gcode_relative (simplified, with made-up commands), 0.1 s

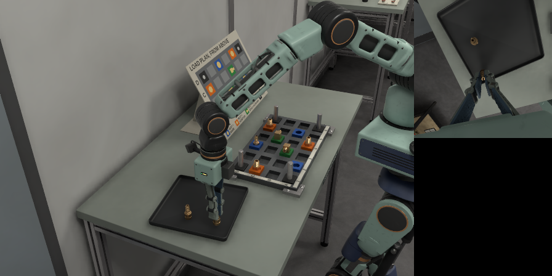R 294 551 68, 0 -1 -100, 21 -98 1, 10. Base. Camera -336 1234 871, 59 -62 -53, -74 -67 -4

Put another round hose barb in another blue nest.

G91 G1 X0.6 Y-25.4 Z8.2 A0.0 B0.0 C0.0 S0.4
